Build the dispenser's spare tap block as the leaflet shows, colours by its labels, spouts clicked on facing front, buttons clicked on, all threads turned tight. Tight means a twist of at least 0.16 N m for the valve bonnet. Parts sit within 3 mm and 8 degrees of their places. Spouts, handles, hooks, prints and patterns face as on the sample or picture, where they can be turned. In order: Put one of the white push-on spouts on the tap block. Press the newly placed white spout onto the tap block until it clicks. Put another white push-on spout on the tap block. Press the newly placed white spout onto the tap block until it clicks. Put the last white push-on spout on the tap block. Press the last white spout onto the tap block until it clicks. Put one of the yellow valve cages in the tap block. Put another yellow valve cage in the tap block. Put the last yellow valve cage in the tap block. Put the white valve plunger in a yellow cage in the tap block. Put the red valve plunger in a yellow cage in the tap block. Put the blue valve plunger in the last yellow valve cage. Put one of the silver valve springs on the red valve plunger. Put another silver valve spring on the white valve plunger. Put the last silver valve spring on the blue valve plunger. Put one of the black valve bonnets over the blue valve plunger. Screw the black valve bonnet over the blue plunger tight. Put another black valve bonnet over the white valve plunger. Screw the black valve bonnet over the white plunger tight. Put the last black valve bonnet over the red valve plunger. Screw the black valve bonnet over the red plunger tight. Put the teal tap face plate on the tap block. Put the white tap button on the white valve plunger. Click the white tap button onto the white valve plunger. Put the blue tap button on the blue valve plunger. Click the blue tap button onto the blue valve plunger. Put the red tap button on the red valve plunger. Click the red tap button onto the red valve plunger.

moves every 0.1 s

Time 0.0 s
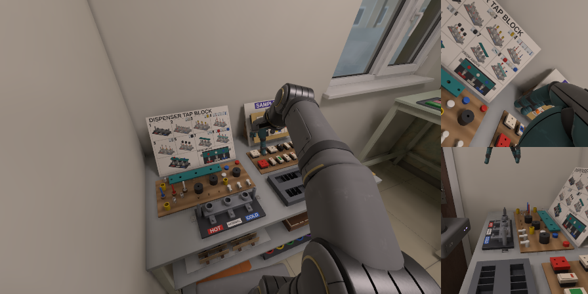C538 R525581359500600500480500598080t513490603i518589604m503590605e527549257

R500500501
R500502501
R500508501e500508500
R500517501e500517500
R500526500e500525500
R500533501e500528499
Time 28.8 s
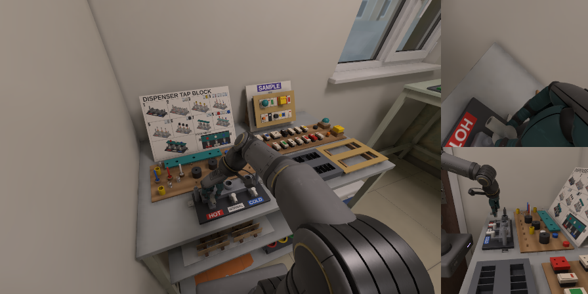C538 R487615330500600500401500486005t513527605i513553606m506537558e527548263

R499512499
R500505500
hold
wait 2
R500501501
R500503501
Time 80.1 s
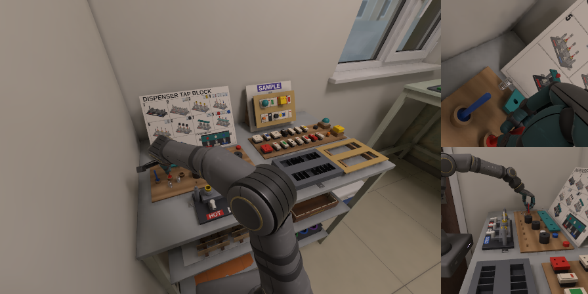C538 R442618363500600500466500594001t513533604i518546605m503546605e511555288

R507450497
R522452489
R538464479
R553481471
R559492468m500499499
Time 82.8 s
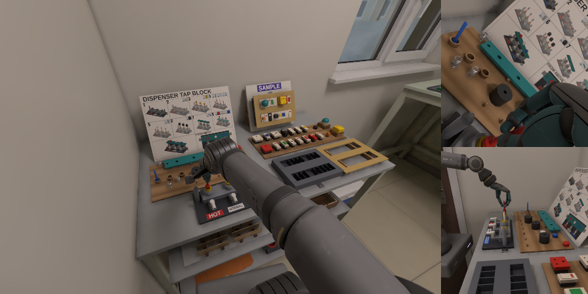C538 R483604341500600500466500594001t513533604i518546605m503546605e531550248

R501504501
R501505501
R501504501
R500503501
hold
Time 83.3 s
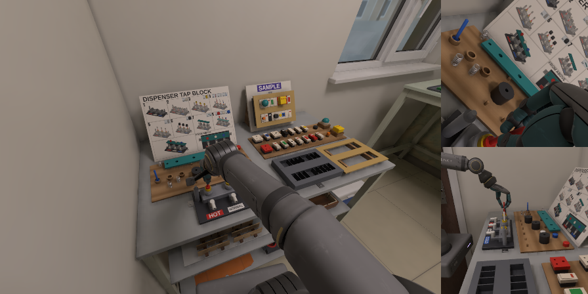C538 R483606341500600500466500594001t513533604i518546605m503546605e531550248

hold
hold
R501505501
R501511500
R501516500
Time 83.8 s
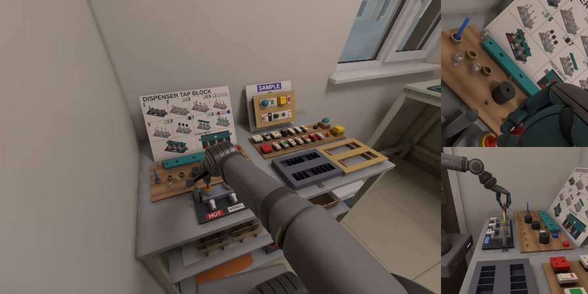C538 R483608341500600500466500594001t513533604i518546605m503546605e531550248

R501516500
R501511501
hold
hold
R500500501
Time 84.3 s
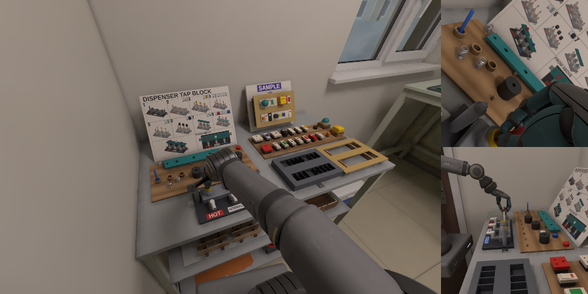C538 R483612341500600500466500594001t513533604i518546605m503546605e530550249

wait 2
R500500501500498500500t500501500
R500500501500497500500t500499500m500499500
R501499501500497500500i500501500m500501500
R501496501t500498500i500502500m500502500
R501488500t500498500i500503500m500503500
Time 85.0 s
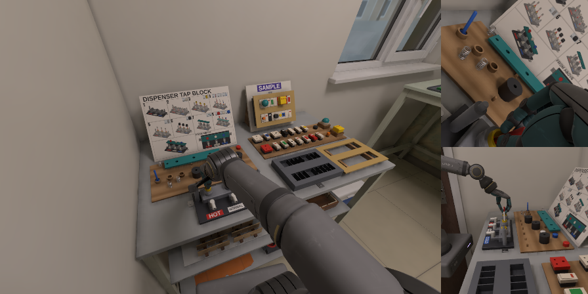C538 R483612341500600500463500593003t513532604i518547605m503547605e531550249

R500479501t500497500i500504500m500504500
R499462501t500494500i500507500m500507500
R495451503500499500500t500494500
R480455508500497500500
R462472514500495500500
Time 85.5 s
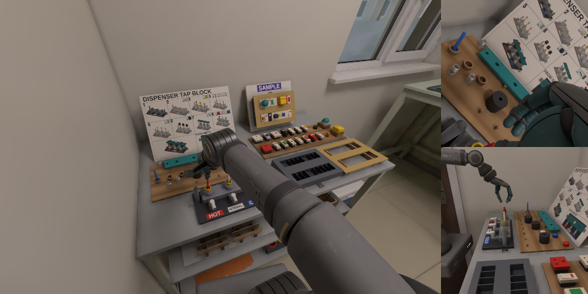C538 R481597341500600500462500593016t513525604i518554605m503554605e531550249

R446494520500492500500
R439509522500490500500t500499500
R437517523500488500500
R437520523500488501500
R436521523500488501500
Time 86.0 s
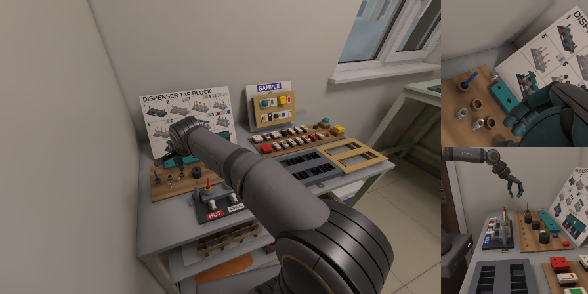C538 R457598350501600499450501587018t513524604i518554605m503555605e523549268

R437521523501488501500
R440520522501488501500
R446519520501489501500
R460519514
R475519509
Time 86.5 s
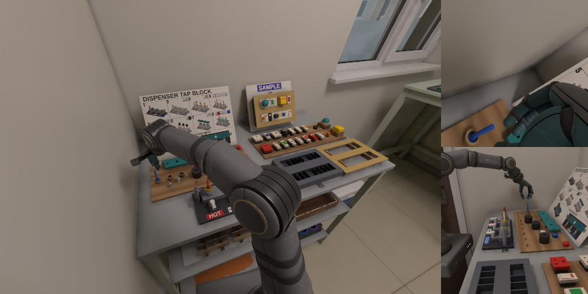C538 R433607358501600500437501578018t513524604i518554605m503555605e511555288

R489514504
hold
hold
hold
hold
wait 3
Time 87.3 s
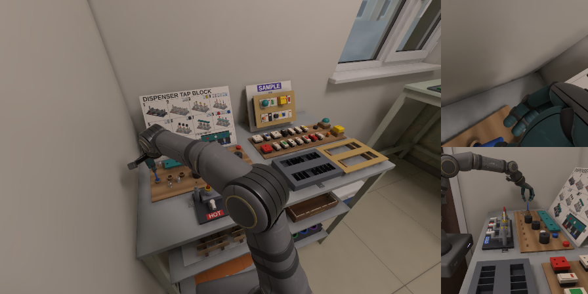C538 R430610359500600500437500577018t513524604i518554605m503555605e509557290

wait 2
R501504500t500504500i500497500m500495500
R502509500
R502517500i500497500m500495500
R501521500t500503500i500496500m500495500
R501521500t500503500
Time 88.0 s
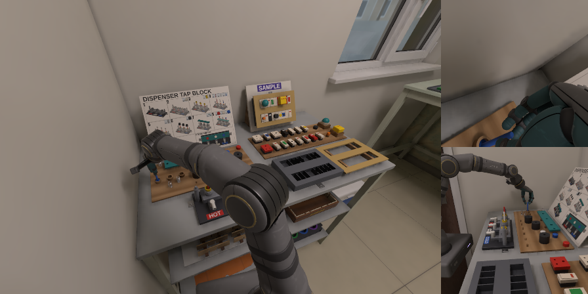C538 R430616359500600500437500577008t513528604i518550605m503548605e509557290

R501518500t500503500i500496500
R501511500i500498500
Rt500501500i499500500
Ri500499500
hold
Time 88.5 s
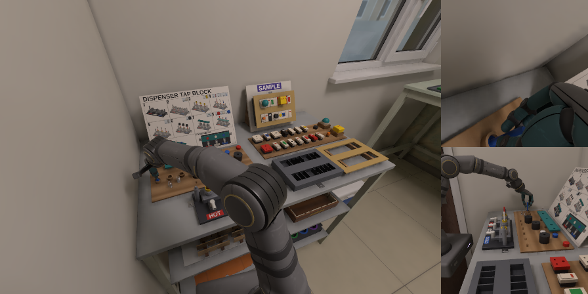C538 R431620359500600500437500577004t513530604i518547605m503546605e508557291

R501499501i500499500
Rt500501500
hold
hold
hold
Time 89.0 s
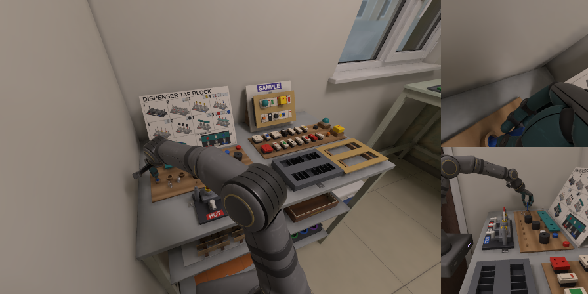C538 R431620359500600500437500577003t513531604i517547605m503547605e508557291

Ri500499500
Rt500501500
hold
hold
R501490500
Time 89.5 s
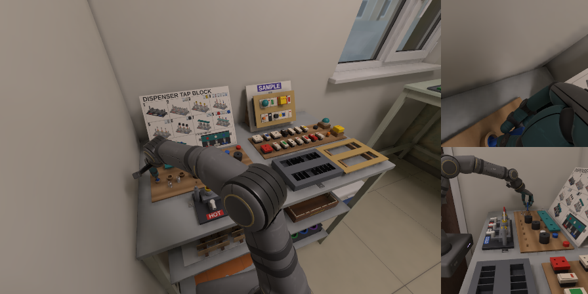C538 R431620359500600500437500577002t513532604i518546605m503547605e508557291

R502480500m500499500
R510464500t500501500
R522456499
R541462499500502500500m500499500
R557475497499504500500i500499500
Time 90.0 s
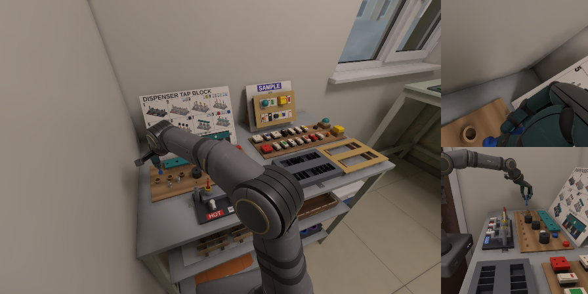C538 R439606359500600501437499578001t513532604i518546605m503546606e513554287

R568489496499507500500t500501500
R572494496499508500500
R572496496500509500500m500498499
R572496496500509499500t500502499
R572497497500509499500
